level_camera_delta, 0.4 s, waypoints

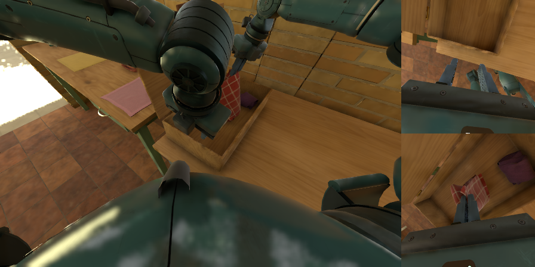R 130 263 505, -27 95 12, 89 20 40, 3. L -12 250 213, -5 94 34, 80 24 -55, 44. Base. Head -8 52. Camera 492, 0 79 61, 100 0 0

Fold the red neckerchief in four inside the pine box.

R503461487491530506497 L500500500 B500500500
